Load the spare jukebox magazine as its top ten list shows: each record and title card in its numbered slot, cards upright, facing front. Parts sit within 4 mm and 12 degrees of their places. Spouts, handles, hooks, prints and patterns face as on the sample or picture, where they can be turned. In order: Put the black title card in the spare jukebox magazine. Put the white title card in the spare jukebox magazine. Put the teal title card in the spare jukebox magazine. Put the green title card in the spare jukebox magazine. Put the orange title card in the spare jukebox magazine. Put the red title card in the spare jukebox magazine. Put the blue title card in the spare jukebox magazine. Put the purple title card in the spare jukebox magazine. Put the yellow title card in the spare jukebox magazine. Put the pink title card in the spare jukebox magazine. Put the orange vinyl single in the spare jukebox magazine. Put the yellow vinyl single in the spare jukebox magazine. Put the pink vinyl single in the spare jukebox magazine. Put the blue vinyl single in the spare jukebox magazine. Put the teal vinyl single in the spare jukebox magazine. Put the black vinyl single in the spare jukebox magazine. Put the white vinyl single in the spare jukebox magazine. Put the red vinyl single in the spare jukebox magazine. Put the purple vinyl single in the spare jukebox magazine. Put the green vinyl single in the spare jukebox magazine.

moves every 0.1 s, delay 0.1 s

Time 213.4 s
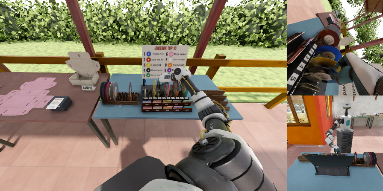C544 R538621416488587548402482508001t515536624i516558625m507545563r490543556l478542551e583589315 E468543

Rm500500505r500498506l500499504
R500493499m500500503r500499505
R500485499i500501500m500498505r500500504l501498504
R498477499m500498504r500500502
R496472498t500499500m500499504r500500502l501499503
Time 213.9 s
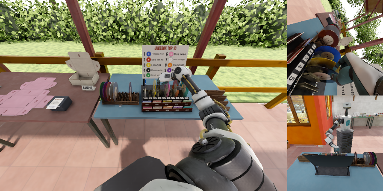C544 R538618416488587549402482508001t515535624i516559625m507543571r490541564l478539557e583588315 E468543

R486474496
R471481495499500499500m500501501r500500502
R454490493m500501501r500500501
R443495492499501499500
R439497491
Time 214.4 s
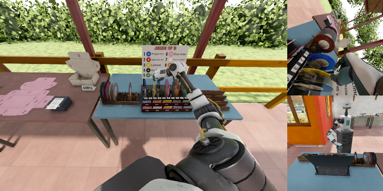C544 R526610414488587548402483508003t515534624i516560625m507543574r490540566l479539559e578590318 E468543

R438497491499502499500
R439497491
R440498491499501499500
R440498491500501498500
R440498491
